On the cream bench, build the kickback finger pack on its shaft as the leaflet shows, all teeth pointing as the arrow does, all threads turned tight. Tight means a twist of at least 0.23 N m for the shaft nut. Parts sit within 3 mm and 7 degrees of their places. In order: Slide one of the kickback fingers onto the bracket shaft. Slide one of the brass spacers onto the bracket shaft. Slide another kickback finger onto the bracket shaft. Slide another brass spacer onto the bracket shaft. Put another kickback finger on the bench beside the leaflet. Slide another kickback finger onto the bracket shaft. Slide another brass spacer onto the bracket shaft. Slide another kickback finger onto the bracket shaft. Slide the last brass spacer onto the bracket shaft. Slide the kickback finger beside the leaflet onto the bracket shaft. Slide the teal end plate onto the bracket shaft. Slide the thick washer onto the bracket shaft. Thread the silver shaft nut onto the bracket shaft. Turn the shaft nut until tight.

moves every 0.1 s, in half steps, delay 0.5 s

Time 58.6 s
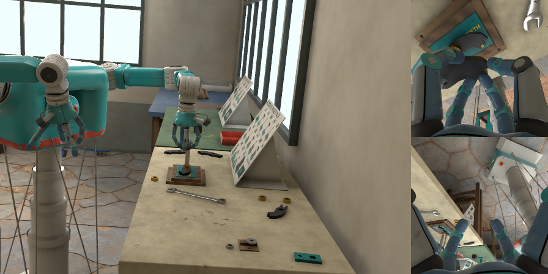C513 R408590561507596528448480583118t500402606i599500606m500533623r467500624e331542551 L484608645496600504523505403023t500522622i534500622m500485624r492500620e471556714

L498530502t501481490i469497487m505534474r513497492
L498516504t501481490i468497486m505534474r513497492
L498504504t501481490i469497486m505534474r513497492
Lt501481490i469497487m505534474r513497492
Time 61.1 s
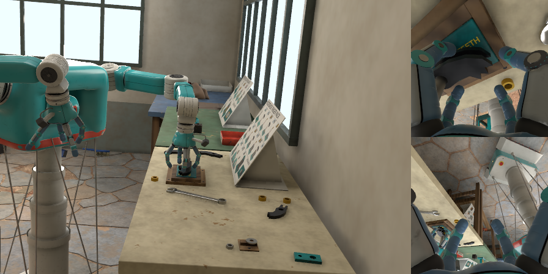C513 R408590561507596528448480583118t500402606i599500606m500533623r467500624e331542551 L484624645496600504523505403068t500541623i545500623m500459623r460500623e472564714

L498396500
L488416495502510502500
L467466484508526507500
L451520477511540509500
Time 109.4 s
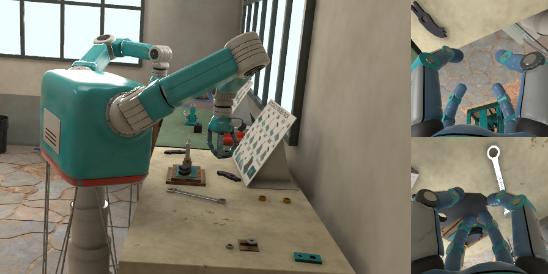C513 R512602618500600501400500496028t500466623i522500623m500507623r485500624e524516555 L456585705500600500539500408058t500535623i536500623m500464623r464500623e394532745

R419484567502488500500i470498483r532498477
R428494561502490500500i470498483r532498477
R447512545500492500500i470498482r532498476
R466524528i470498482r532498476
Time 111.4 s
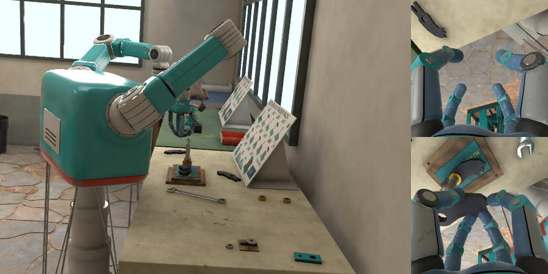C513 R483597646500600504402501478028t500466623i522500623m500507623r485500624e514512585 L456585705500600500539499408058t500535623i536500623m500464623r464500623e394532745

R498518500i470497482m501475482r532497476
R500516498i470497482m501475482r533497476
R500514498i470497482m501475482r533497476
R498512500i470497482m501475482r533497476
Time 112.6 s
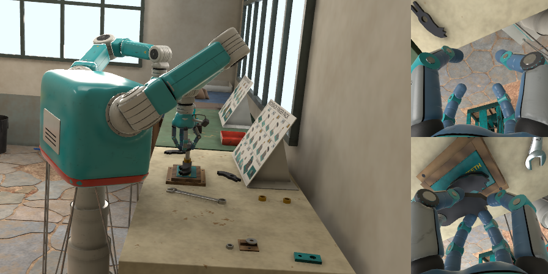C513 R485611646500600505403501478028t500466623i522500623m500507623r485500624e516518591 L455585705500600500539500408058t500535623i536500623m500464623r464500623e394532745

Ri470496482m501476483r533497476
Ri470496482m501476483r533497476
Ri470496482m501476483r533497476
Rt500512497i483498493m501487493r518498490
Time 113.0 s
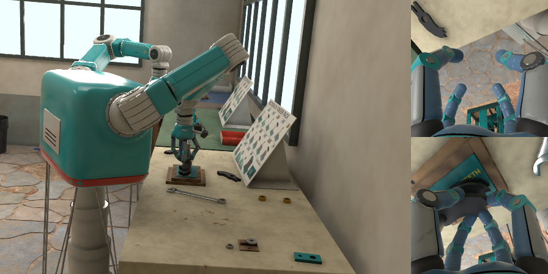C513 R485620645500600505403501478028t500466623i522500623m500507623r485500624e516522594 L456585705500600500539500408058t500535623i536500623m500464623r464500623e394532745

Rt500499500i499500500m500499500r501500500
Rt500499500i501500500m500501500r499500500
Rt500498500i502500500m500502500r498500500
Rt500497499i503500499m500503499r497500499
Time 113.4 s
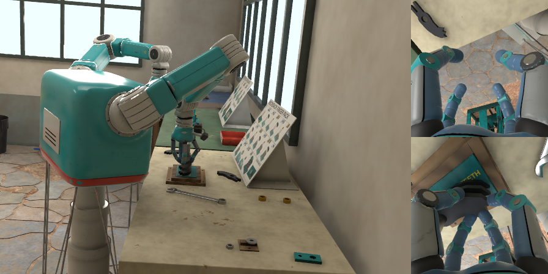C513 R485621645500600505403501478028t500466623i522500623m500507623r485500624e516522594 L455585705500600500539500408058t500535623i536500623m500464623r464500623e394532745

Rt500493500i509500500m500512500r489500499
Rt500485500i517500499m500531498r471500497
Rt500490501i514500500m500539497r469500497
Rt500496500m500524499r482500499
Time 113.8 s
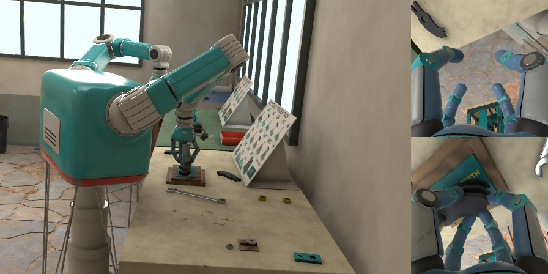C513 R485621645500600505403501478032t500463623i524500624m500509624r484500625e516522594 L455585705500600500539500408058t500535623i536500623m500464623r464500623e394532745

Rt500504500i503500500m500509500r496500500
Rt500506500m500499501r503500501
Rt500507500
hold
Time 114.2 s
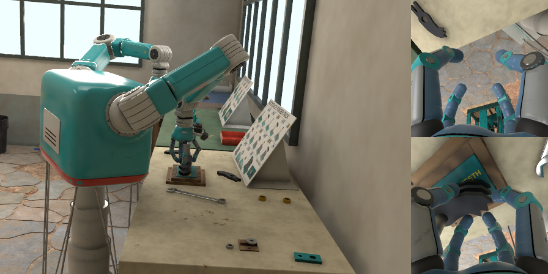C513 R485620646500600506403501478060t500453623i535500623m500526623r468500623e516521594 L456585705500600500539499408058t500535623i536500623m500464623r464500623e394532745

Rr501500500
hold
hold
hold
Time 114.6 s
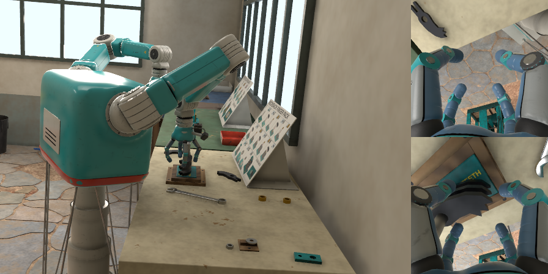C513 R485620646500600506403501478074t500455623i540500623m500542623r458500623e516521594 L455585705500600500539500408058t500535623i536500623m500464623r464500623e394532745

hold
R498488500
R498470500
R498448498
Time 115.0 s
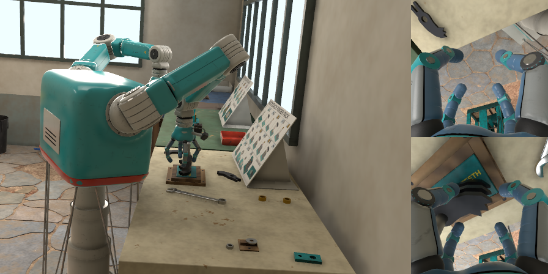C513 R485620646500600505403501478069t500459623i540500623m500541623r459500623e516521594 L455585705500600500539500408058t500535623i536500623m500464623r464500623e394532745

R498426498
R502414494500502500500
R511408487498504500500
R534430470498512502500
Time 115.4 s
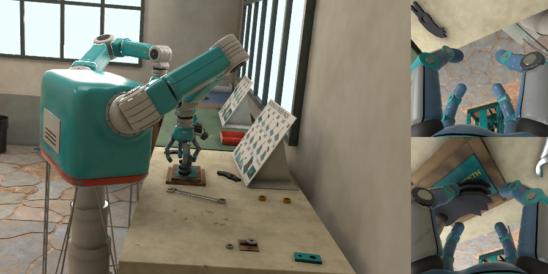C513 R485619646500600505403501478069t500459623i540500623m500541623r459500623e516520593 L456585705500600500539499408058t500535623i536500623m500464623r464500623e394532745

R563470452500524502500
R584504441498532502500
R592520442498536502500
R594526446498538502500
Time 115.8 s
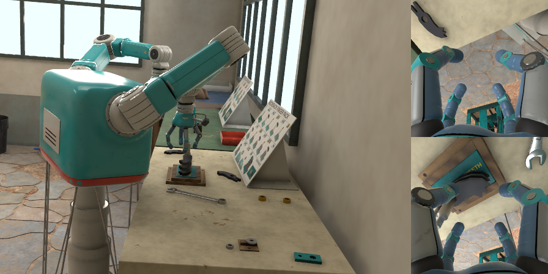C513 R485603645500600506402501479069t500459623i540500623m500541623r459500623e515513584 L455585705500600500539499408058t500535623i536500623m500464623r464500623e394532745

R594526448498538502500e520518443
R595528452498536500500
R595530456498536500500
R597532460498538500500
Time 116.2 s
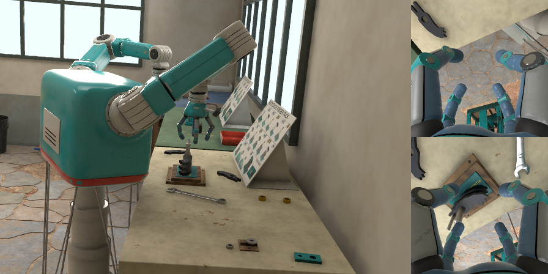C513 R500598635500600504400500497069t500459623i540500623m500541623r459500623e521513568 L456585705500600500539499408058t500535623i536500623m500464623r464500623e394532745

R599530462498538500500
R598530466498536500500
R600532469498536500500
R600532473498536500500
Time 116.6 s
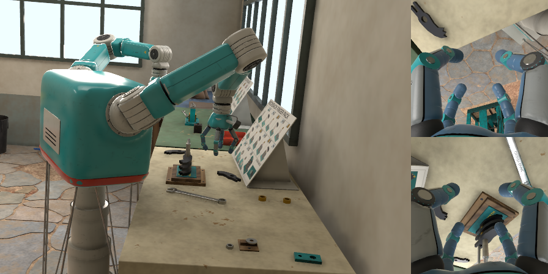C513 R521605625500600503403499525069t500459623i540500623m500541623r459500623e526518557 L455585705500600500539499408058t500535623i536500623m500464623r464500623e394532745

R602532475498536500500
R600532481498536500500
R593530484500534500500
R581524489500526498500
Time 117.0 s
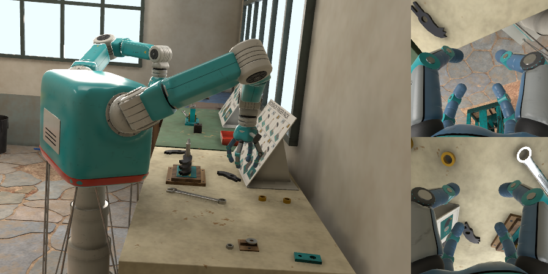C513 R542612617500600502414499550069t500459623i540500623m500541623r459500623e530525552 L455585705500600500539499408058t500535623i536500623m500464623r464500623e394532745

R565518494500518498500
R542510499500510500500
R518504497
R502498498
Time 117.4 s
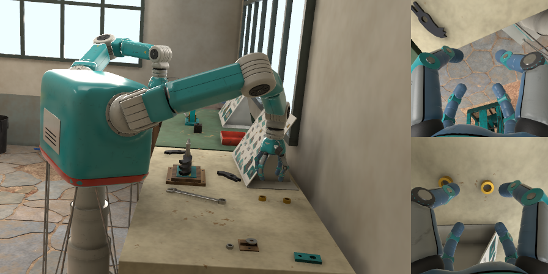C513 R564620612499600500430500572069t500459623i540500623m500541623r459500623e534535555 L456585705500600500539500408058t500535623i536500623m500464623r464500623e394532745

R498496500500500498500
R498496500
hold
R498508500t500508500i492500500m500492500r508500500
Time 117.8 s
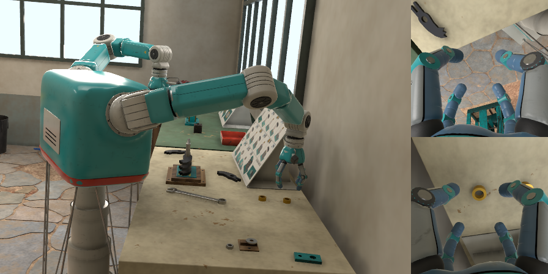C513 R576624612499600500439500579069t500459623i540500623m500541623r459500623e535540559 L456585705500600500539499408058t500535623i536500623m500464623r464500623e394532745

R494528502t500512500i488500500m500488500r512500500
R492544503t500512500i488500500m500488500r512500500
R494550506t500504499i494500499m500494499r507500499
R496544504t500513496i481500494m500481494r519500494
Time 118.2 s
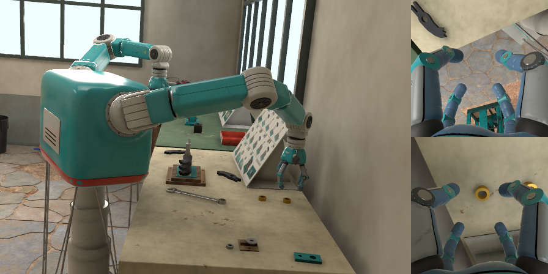C513 R576624612500600500439500579069t500459623i540500623m500541623r459500623e535540559 L456585705500600500539499408058t500535623i536500623m500464623r464500623e394532745

R498534500t500503499i496500499m500497499r504500499
R498520498t500509497i488500496m500488496r512500496
Rt500495502i507500503m500507503r493500503
R498498500
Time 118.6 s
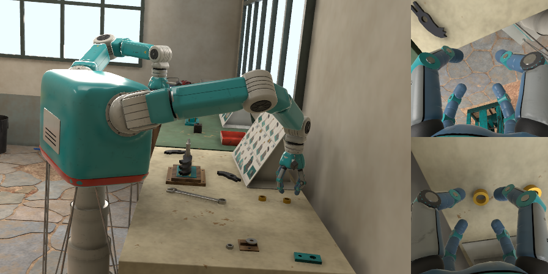C513 R575631612500600500439500579047t500470623i530500623m500530623r469500623e536545561 L456585705500600500539500408058t500535623i536500623m500464623r464500623e394532745

hold
Rt500498501
Ri503500500
Rt500504500i497500500m500496500r504500500
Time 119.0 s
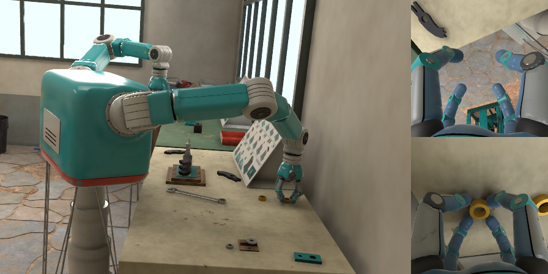C513 R575638612500600500439500579029t500478621i519500620m500520620r480500620e537548562 L456585705500600500539500408058t500535623i536500623m500464623r464500623e394532745

Rt500505500i496500500m500495500r505500500
Rt500505500r505500500
Rt500505500i496500500m500495500r505500500
Rt500505500i496500500m500495500r505500500
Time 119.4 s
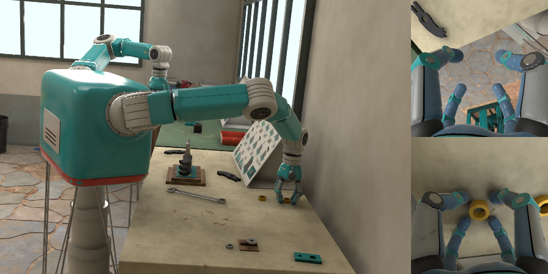C513 R575638613500600500439500579042t500472623i526500623m500528623r473500623e537548562 L456585705500600500539500408058t500535623i536500623m500464623r464500623e394532745

Rt500505500i496500500m500495500r505500500
Rt500505500i496500500m500495500r505500500
Rt500505500i495500500m500495500r505500500
Rt500500499m500499500r506500500
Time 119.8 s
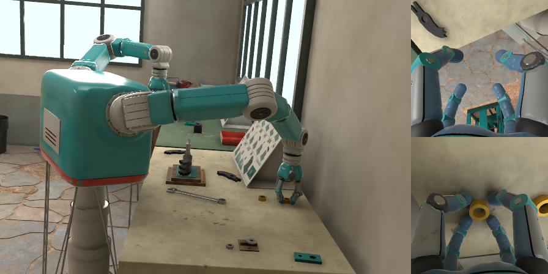C513 R575638613500600500439500579031t500478623i523500623m500523623r477500623e537548562 L456585705500600500539500408058t500535623i536500623m500464623r464500623e394532745

Rt500501499i499500499m500498499r502500499
Rt500508496i490500495m500488494r511500494
Rt500515493i481500489m500479489r520500488
Rt500519490i475500485m500474484r526500484
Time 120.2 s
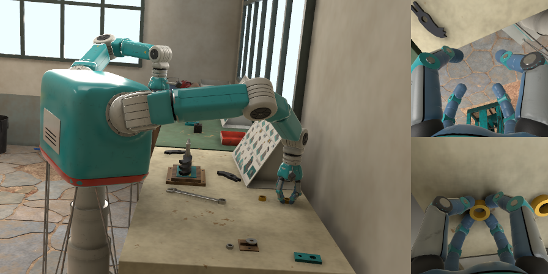C513 R575638613500600500439500579022t500483624i518500623m500518624r482500624e537548562 L455585705500600500539500408058t500535623i536500623m500464623r464500623e394532745

Rr525500485
hold
Rr524500485
hold
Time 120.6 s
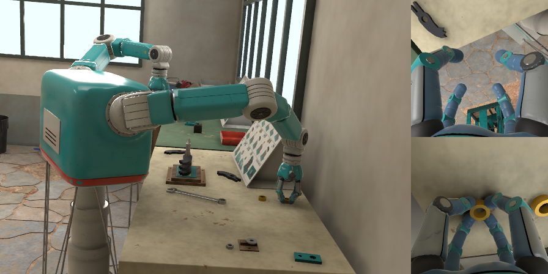C513 R575638613500600500439500579019t500484623i517500622m500517623r484500623e537548562 L456585705500600500539500408058t500535623i536500623m500464623r464500623e394532745

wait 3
R500496498
hold
hold
R498496500
hold
R498488500
R498472500
R492454501500496498500
R481438509500488498500e490456495
R465428518500476500500
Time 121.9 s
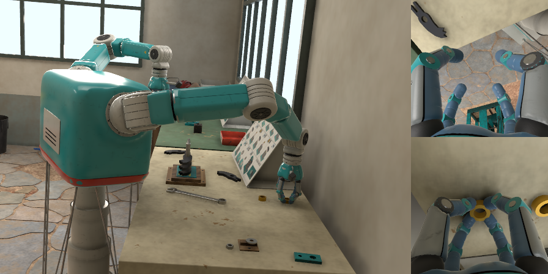C513 R575638613500600500439500579018t500485623i516500622m500516623r485500623e537548562 L456585705500600500539500408058t500535623i536500623m500464623r464500623e394532745

R446424528500462500500
R431428536500454500500
R423434537500452500500
R421440539500450500500
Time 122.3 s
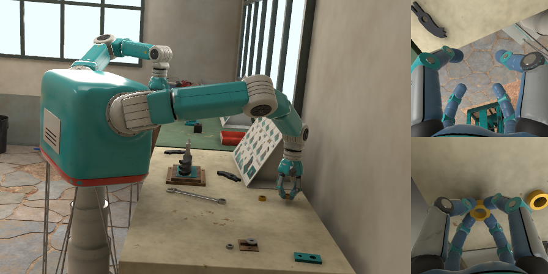C513 R574632613501600500437500578018t500485623i516500622m500516623r485500623e536542560 L456585705500600500539500408058t500535623i536500623m500464623r464500623e394532745

R419444543500450500500
R417448545500452500500
R413452544500452500500
R413458544500450500500
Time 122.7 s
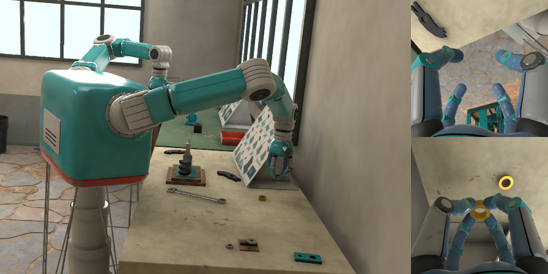C513 R563616619501600500418500557018t500485623i516500622m500516623r485500623e532531559 L456585705500600500539500408058t500535623i536500623m500464623r464500623e394532745

R411462546500450500500
R411466548500452500500e481476541
R409470548500452500500
R409476548500452500500
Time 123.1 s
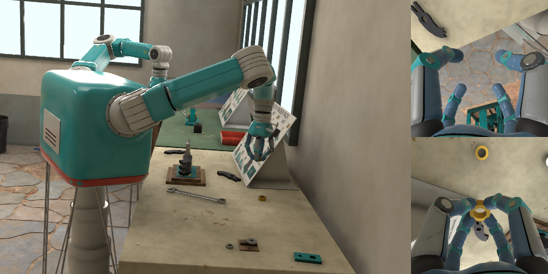C513 R545605629501600501403501524018t500485623i516500622m500516623r485500623e529524562 L456585705500600500539500408058t500535623i536500623m500464623r464500623e394532745

R407482548500450500500
R407486548500450500500
R407490548500452500500
R409496548500454500500
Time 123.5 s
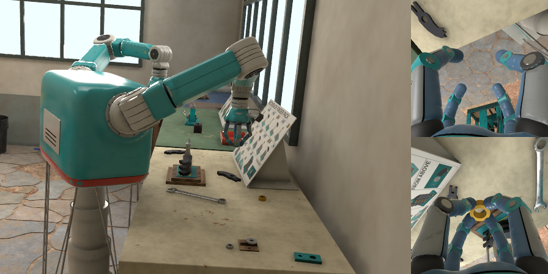C513 R526598639501600501401501487018t500485623i516500622m500516623r485500623e525519570 L456585705500600500539500408058t500535623i536500623m500464623r464500623e394532745

R415502544500458500500
R427504537502466500500
R442506530502476500500
R461506519500488500500
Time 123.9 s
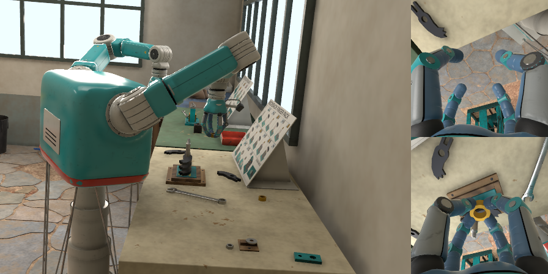C513 R506595649500600501412501452018t500485623i516500622m500516623r485500623e520518582 L456585705500600500539500408058t500535623i536500623m500464623r464500623e394532745

R481502509500496500500
hold
R500498498502500500500
hold
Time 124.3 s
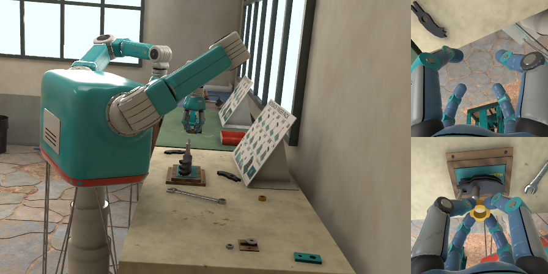C513 R489596658500600501430501429018t500485623i516500622m500516623r485500623e515520594 L455585705500600500539500408058t500535623i536500623m500464623r464500623e394532745

hold
hold
R512498495
R523500489
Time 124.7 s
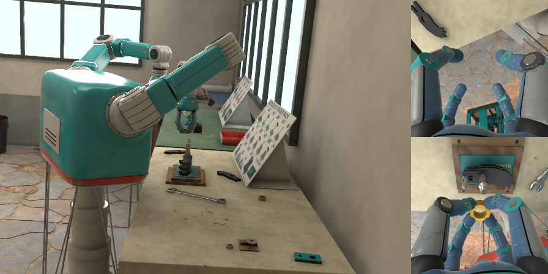C513 R486597660500600501432501426018t500485623i516500622m500516623r485500623e514520596 L456585705500600500539500408058t500535623i536500623m500464623r464500623e394532745

R517506491500500498500
R506514496
R500518500
R500520500
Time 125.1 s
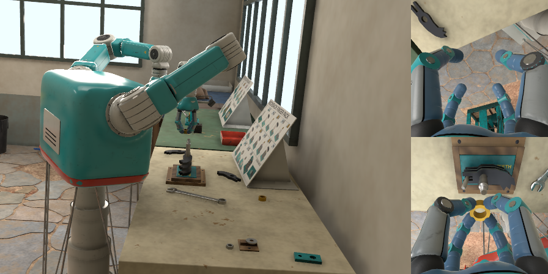C513 R487597660500600501432501426018t500485623i516500622m500516623r485500623e514520595 L455585705500600500539499408058t500535623i536500623m500464623r464500623e394532745

R500520498e500504504
R498518498
R496516500
R498516500
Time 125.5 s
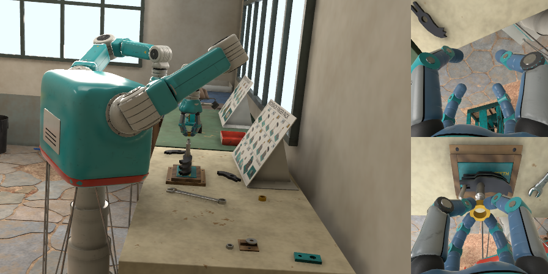C513 R489600659501600501432502426018t500485623i516500622m500516623r485500623e516522594 L455585705500600500539499408058t500535623i536500623m500464623r464500623e394532745

R500516498
R500516498
R498520500
R500528500
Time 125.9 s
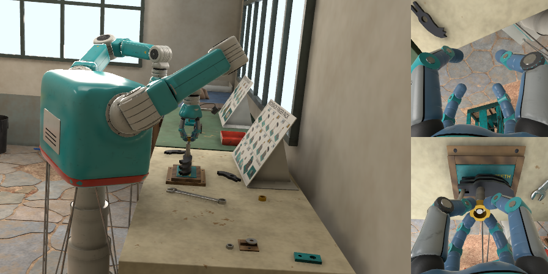C513 R489604659501600501432502426018t500485623i516500622m500516623r485500623e516523596 L455585705500600500539499408058t500535623i536500623m500464623r464500623e394532745

R500536500
R500538498
R500530500
R500520500
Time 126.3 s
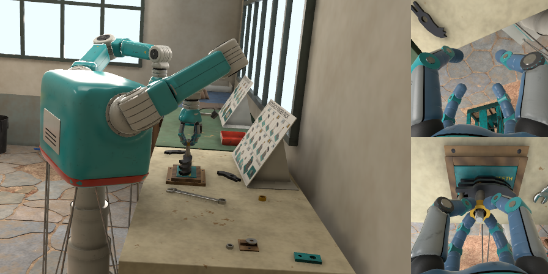C513 R489609659501600501432502426018t500485623i516500622m500516623r485500623e516525597 L455585705500600500539500408058t500535623i536500623m500464623r464500623e394532745

R500510498
hold
hold
Rt500513493i482500490m501481490r519500490 Lt500504500i503500500m500498500r497500500
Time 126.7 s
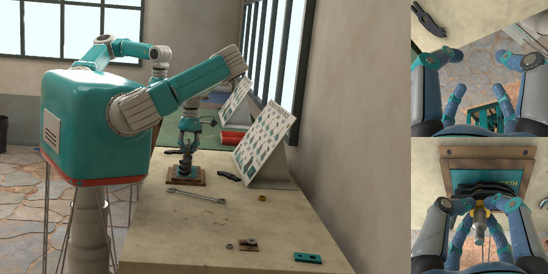C513 R489617659501600501432501426018t500485622i516500622m500516623r484500623e517529599 L455585705500600500539500408058t500535623i536500623m500464623r464500623e394532745

R500498500t500505498i494500497m500493497r507500497
Rt500499500i501500500m500501500r499500500
Rt500498500i502500500m500502500r498500500
Rt500497500i503500500m500503500r497500500
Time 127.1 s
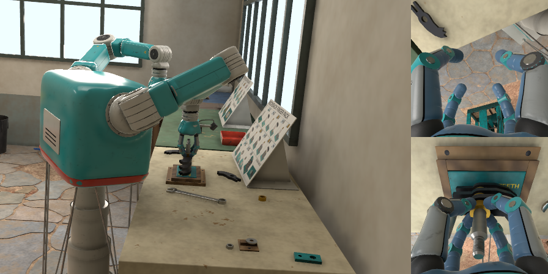C513 R489618659501600501432502426018t500485623i516500622m500517623r484500623e517530599 L455585705500600500539499408058t500535623i536500623m500464623r464500623e394532745

Rt500496500i504500500m500503500r496500500
Rt500492500i508500500m500508500r491500500
Rt500493500m500509500r489500500
Rt500495500m500509500r490500500
Rm500503500r492500500
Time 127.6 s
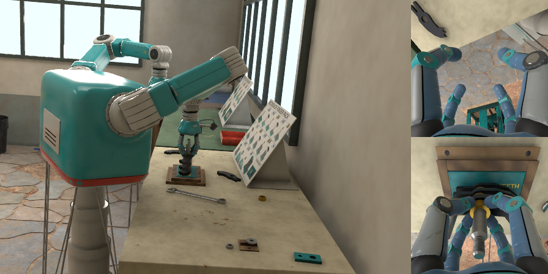C513 R489618659501600501432502426023t500483623i518500623m500519623r482500623e517530600 L455585705500600500539500408063t500539623i538500623m500462623r461500623e394532745

Rt500499500r499500500
Rt500499500m500498500r502500500
Rr504500500
hold
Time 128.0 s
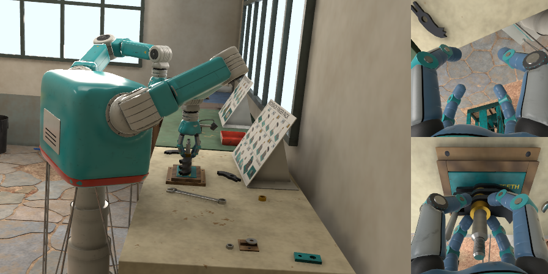C513 R489618659501600501432502426038t500475623i525500622m500526623r474500623e517530600 L455585705500600500539500408064t500539623i538500623m500462623r461500623e394532745

R498494498 L500500502
R498480498 L511516515500494500500
R498462500 L526536532500486500500
R498442500 L537552547500478500500e518520505
R500426498 L544564557502474500500
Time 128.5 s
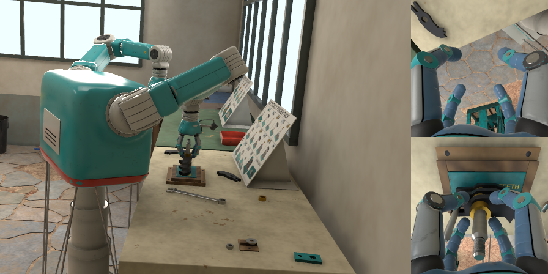C513 R489618659501600501432502426040t500473623i527500623m500527623r473500623e517530600 L455585705500600500539500408064t500539623i538500623m500462623r461500623e394532745

R503412488500502500500 L548568561502470500500
R510410477500506500500 L550570561502470500500
R525430450500512502500 L550570561502470498500
R539454424500518502500 L550570561502470498500
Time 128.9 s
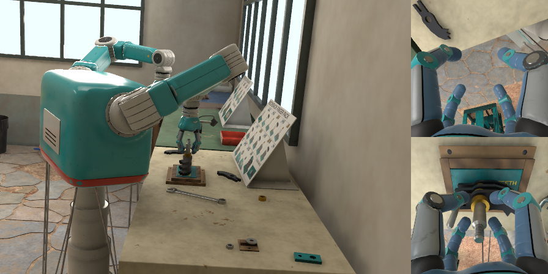C513 R489611659501600501432502426040t500473623i527500623m500527623r474500623e517526598 L461593712500600499547499412064t500539623i538500623m500462623r461500623e396535746

R548470411498520500500e522476405 L546566559500470498500
R550480409498520500500e518482403 L542560555500472498500
R548484407498522502500e517490399 L535550546502480498500
R548486405498522502500 L526536532502486500500
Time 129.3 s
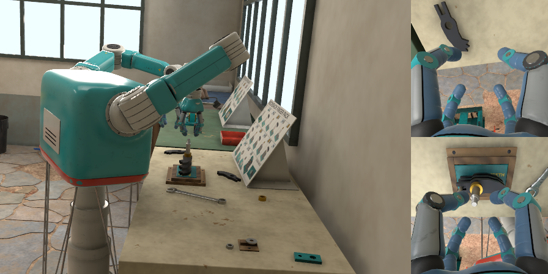C513 R492594653501600502429502430040t500473623i527500622m500527623r474500623e518518587 L472608725500600500566500425064t500539623i538500623m500462623r461500623e403543747

R548488405500520500500 L513518515
R548490409500520500500 L504504506
R546492415498520500500
R541494421498518500500
